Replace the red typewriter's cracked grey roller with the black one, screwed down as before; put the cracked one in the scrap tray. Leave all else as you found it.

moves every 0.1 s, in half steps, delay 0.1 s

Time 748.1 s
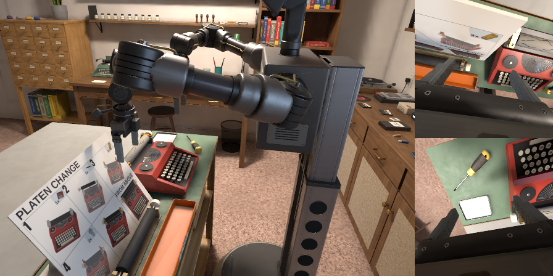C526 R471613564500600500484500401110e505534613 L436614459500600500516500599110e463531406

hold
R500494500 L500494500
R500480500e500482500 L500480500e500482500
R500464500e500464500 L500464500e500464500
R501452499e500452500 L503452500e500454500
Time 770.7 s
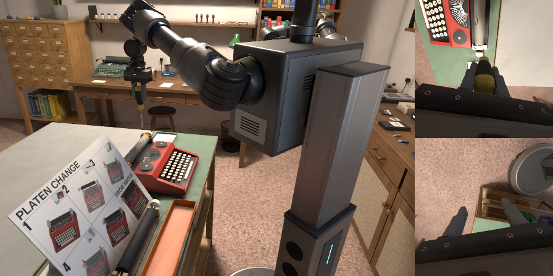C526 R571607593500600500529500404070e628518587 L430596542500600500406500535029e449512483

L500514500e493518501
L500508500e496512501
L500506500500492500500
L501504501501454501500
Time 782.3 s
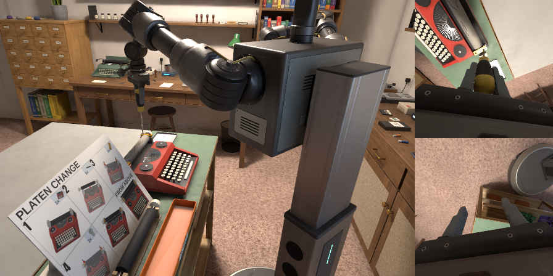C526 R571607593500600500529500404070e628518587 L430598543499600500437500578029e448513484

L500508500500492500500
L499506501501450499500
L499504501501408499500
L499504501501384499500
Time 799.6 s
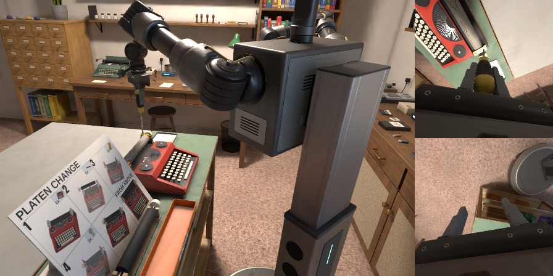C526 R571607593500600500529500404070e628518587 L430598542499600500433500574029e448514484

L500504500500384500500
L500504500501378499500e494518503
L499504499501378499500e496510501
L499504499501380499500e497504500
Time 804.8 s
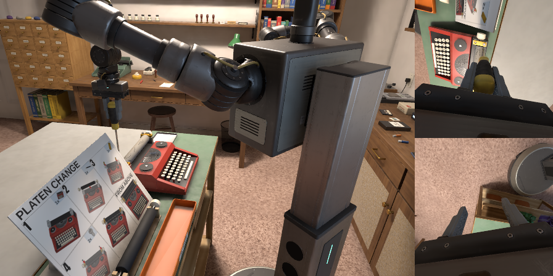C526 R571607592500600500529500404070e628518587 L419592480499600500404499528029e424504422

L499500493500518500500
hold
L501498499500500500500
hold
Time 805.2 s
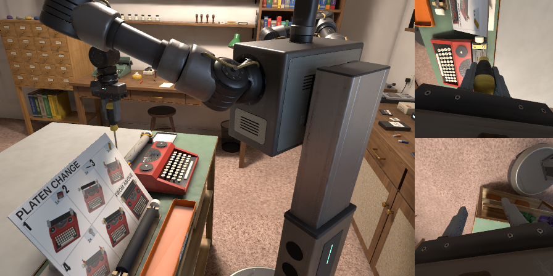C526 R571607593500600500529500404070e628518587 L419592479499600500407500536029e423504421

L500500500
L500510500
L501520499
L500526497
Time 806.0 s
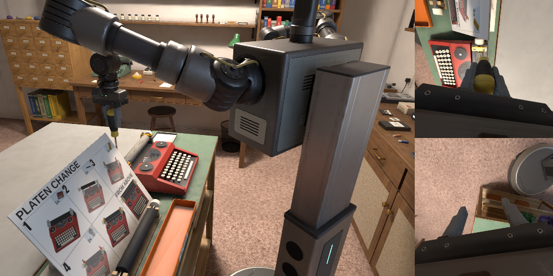C526 R571607593500600500529500404070e628518587 L419598479499600499406500535029e422507422

L500508500500492500500
L500506497500454500500
L500504497500412500500
L499504499500388500500e497510500
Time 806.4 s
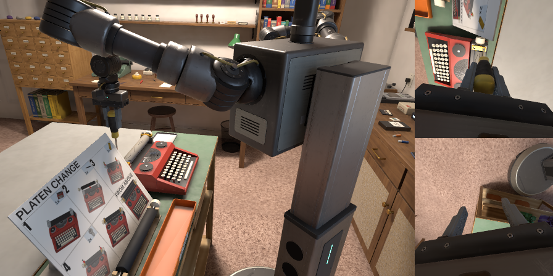C526 R571607593500600500529500404070e628518587 L420599479499600500400499505029e421509421

L499504499499382499500
L499504499499382499500
L501504499500382500500e496510498
L501504499500384500500
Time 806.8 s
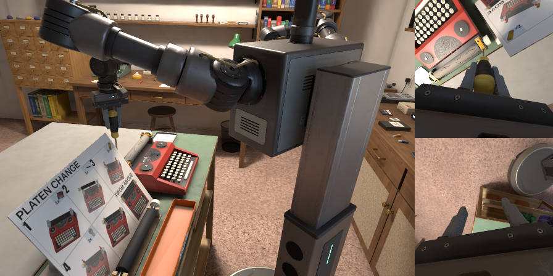C526 R571607593500600500529500404070e628518587 L419599479500600500423500436029e421511421

L500504497500382500500
L499504499499382499500e496510498
L499504499499382499500
L500504500499384499500
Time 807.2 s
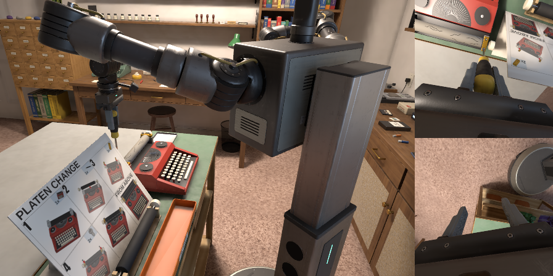C526 R571607593500600500529500404070e628518587 L419599479500600500507500400029e420513420

L500504497500382500500e497510497
L500504497500382500500
L500504497500384500500e503492500
L500504500499384499500
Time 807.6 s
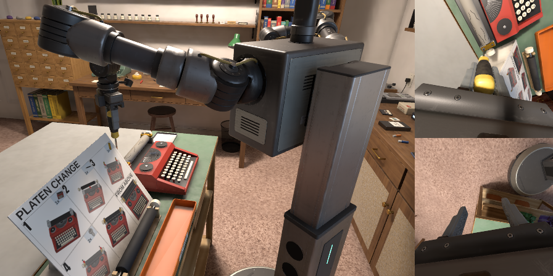C526 R571607593500600500529500404070e628518587 L419599479500600501580500440029e420514420

L500504500499382499500e500500503
L500504500499382499500
L500504497500382500500
L500504497500384500500e501496499
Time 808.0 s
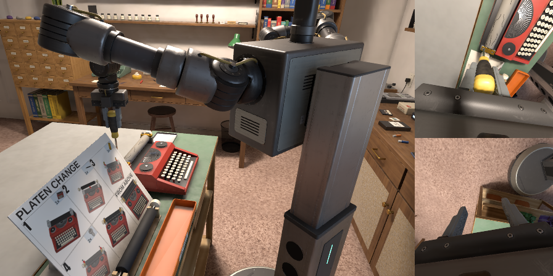C526 R571607593500600500529500404070e628518587 L419599479500600500600500510029e420514420

L499502499500392500500e504486502
L500498500499432499500
L500494500499474499500
L500490500
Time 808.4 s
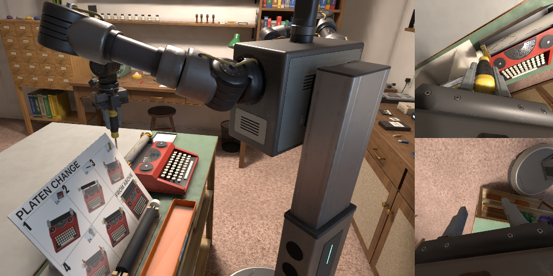C526 R571607593500600500529500404070e628518587 L419599479500600501575499566029e420513420

L501488499500508500500
L501490499500550500500
L501496499500592500500e504488502
L500500500500616500500
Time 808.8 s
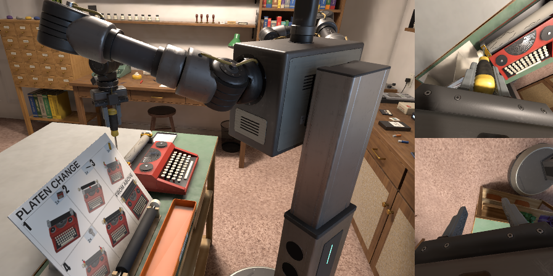C526 R571607592500600500529500404070e628518587 L420597479501600500593499537029e420512420

L499500501500618500500
L500498500500620500500e504488502
L500498500501620501500
L500498500501620501500
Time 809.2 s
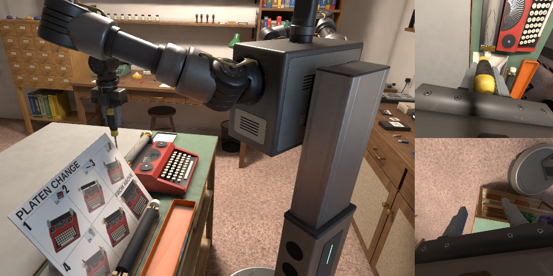C526 R571607593500600500529500404070e628518587 L419597479501600500589499454029e421510420

L500500500500622500500
L500500500500622500500
L500500500500618500500
L500500500500620500500e506486503
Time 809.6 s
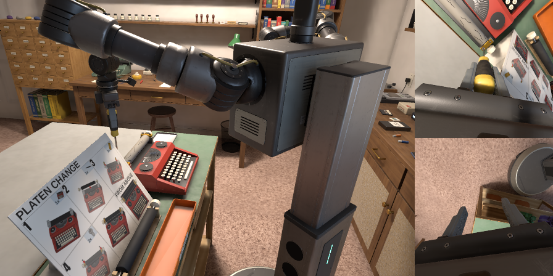C526 R571607593500600500529500404070e628518587 L419597479501600500531500405029e421509421

L500498500500618500500
L501498499501620501500
L503498500501620501500e499504499
L500500500500620500500
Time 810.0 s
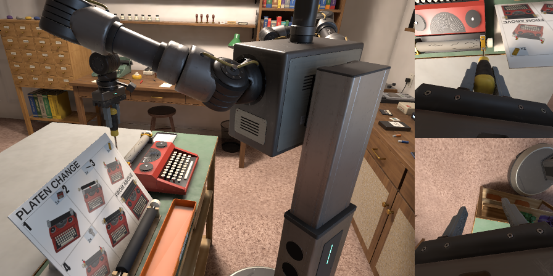C526 R571607593500600500529500404070e628518587 L420597479500600500438500421029e422507421

L499500501499620499500
L500500500500620500500
L503498500500620500500
L501498499500620500500
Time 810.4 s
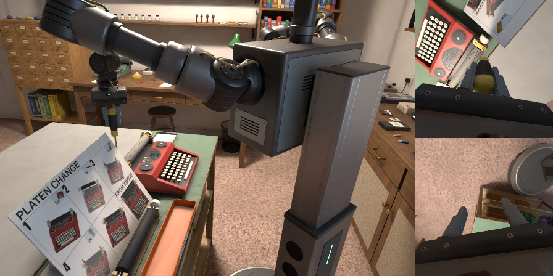C526 R571607593500600500529500404070e628518587 L419597479500600499400500496029e422507422

L500498500500622500500e497506497
L500500500500620500500
L500500500500614500500
L500500500500572500500
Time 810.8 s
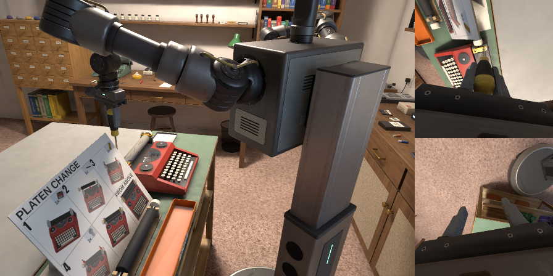C526 R571607593500600500529500404070e628518587 L419597479499600500432500573029e422507421

L500498500500528500500
hold
hold
L500504500500500500500
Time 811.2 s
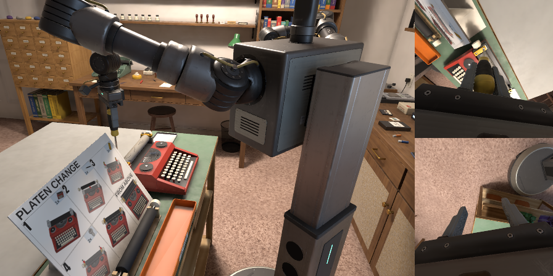C526 R571607593500600500529500404070e628518587 L419597479499600500441500581029e422507421

L501510501
L501512501
L501508499500492500500
L501504499500452500500
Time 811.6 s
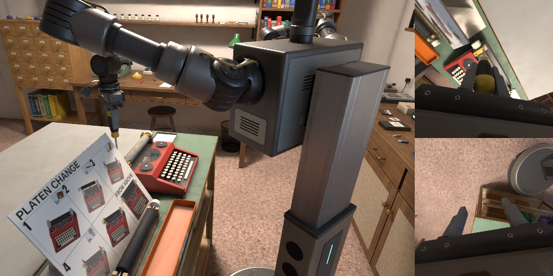C526 R571607593500600500529500404070e628518587 L420599479499600500440499580029e422508422

L501504499500408500500
L500504500501384499500
L499504499500380497500e496510498
L499504499500378497500
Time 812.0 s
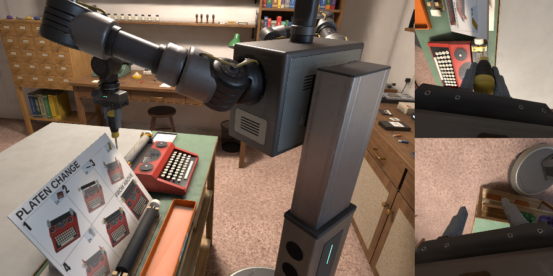C526 R571607593500600500529500404070e628518587 L419599479499600500402499518029e421510421

L501504499500378500500
L501504499500378500500e497510500
L501504499500380500500
L499504499499380499500
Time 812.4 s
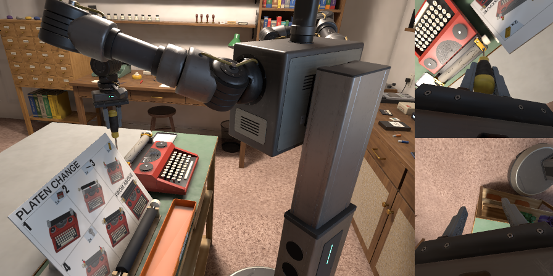C526 R571607593500600500529500404070e628518587 L420599479499600500423499436029e420512421

L499504499500378497500
L500504497501378499500e497510497
L501504499500378500500
L501504499500378500500e503492500
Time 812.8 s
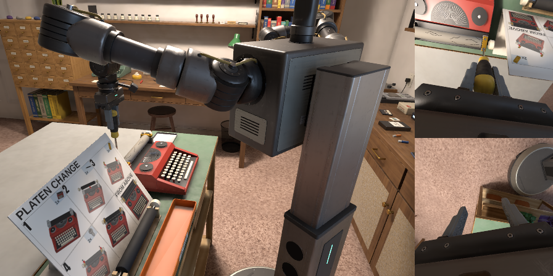C526 R571607593500600500529500404070e628518587 L419599479500600500489500401029e420514420

L501504499499378499500
L500504500499378499500
L500504500500380497500e497508497
L500504497501380499500
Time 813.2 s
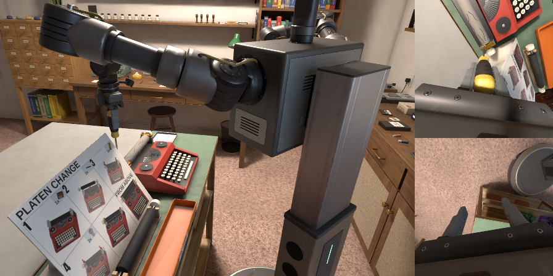C526 R571607593500600500529500404070e628518587 L419599479500600500570500428029e420514421

L501504499500380500500e502492496
L501504499500378500500
L500504500499378499500e500500500
L500504500500380497500
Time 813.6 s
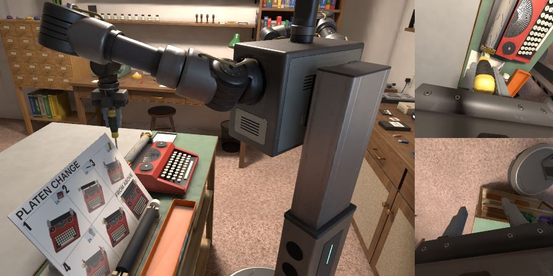C526 R571607593500600500529500404070e628518587 L420599479500600501598500518029e420514420

L500502500501386499500
L501498499500426500500
L501494499e501494499
L501490499e504484499
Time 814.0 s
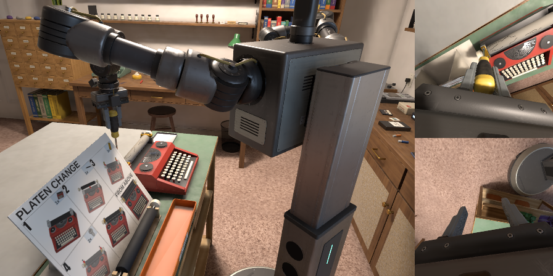C526 R571607593500600500529500404070e628518587 L420599479500600501575500566029e419515420

L501488499500508500500e507478502
L500492500500548500500e508476503
L500496500500592500500e506484503
L499498499500614500500
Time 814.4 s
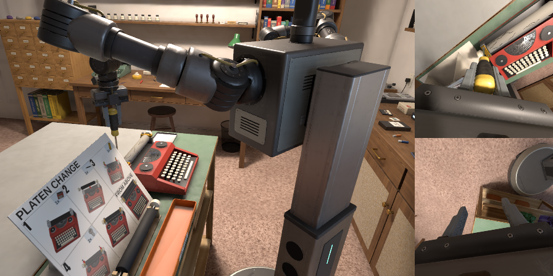C526 R571607593500600500529500404070e628518587 L420597479500600501593500538029e421510420

L500500500500620500500
L500500500500622500500
L500500500500618500500
L500498500500618500500e504488502
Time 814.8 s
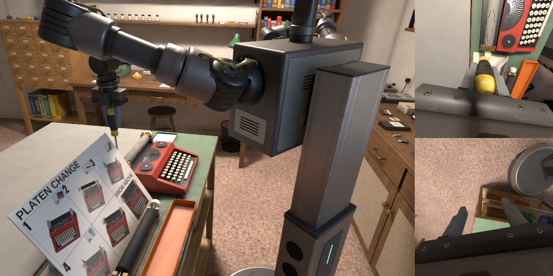C526 R571607593500600500529500404070e628518587 L419597479501600500588499453029e421510420

L500498500500620500500
L500498500501620501500
L500500500501620501500e507486505
L500500500500620500500
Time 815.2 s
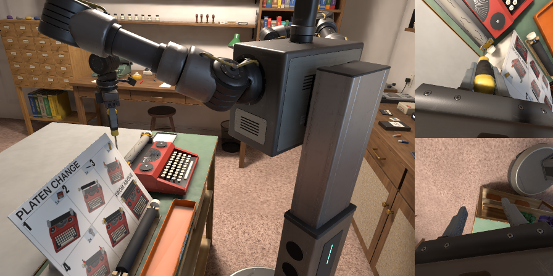C526 R571607593500600500529500404070e628518587 L419597479500600500521500402029e422507421

L501498499500620500500e499502501
L500498500500620500500
L500500500500620500500
L500500500500620500500
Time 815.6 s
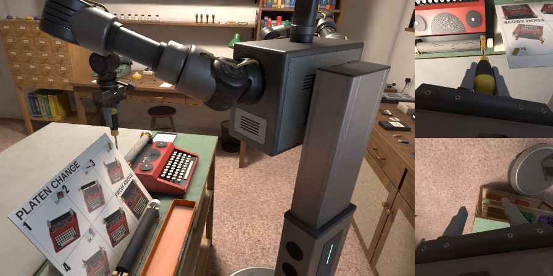C526 R571607593500600500529500404070e628518587 L419597479500600499438500421029e422507422

L501498501500620500500
L500498500500622500500e499504499
L501500499500620500500
L501500499500620500500
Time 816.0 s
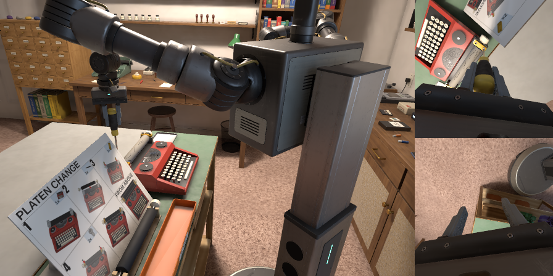C526 R571607593500600500529500404070e628518587 L420597479500600499400500497029e422507422

L500500500500620500500
L500498500500620500500
L500498500500614500500
L500498500500572500500
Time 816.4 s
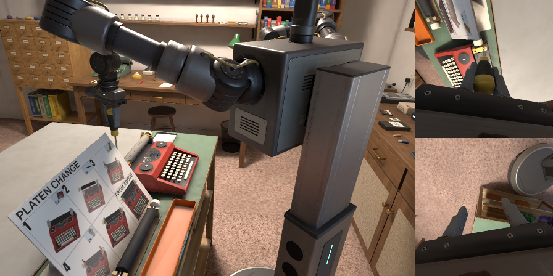C526 R571607593500600500529500404070e628518587 L420597479499600500432500574029e422506421

L500500500500528500500
hold
hold
L501504501
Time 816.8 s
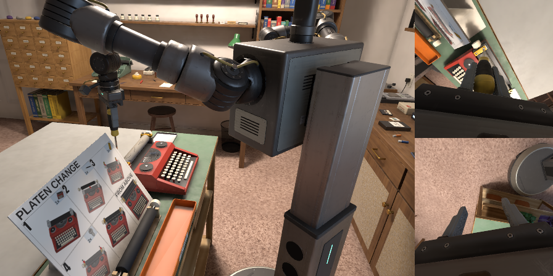C526 R571607593500600500529500404070e628518587 L419597479499600500442500581029e422506422

L501508501
L501510501e493518498
L500508500500492500500e492522497
L500506500500452500500e493518498
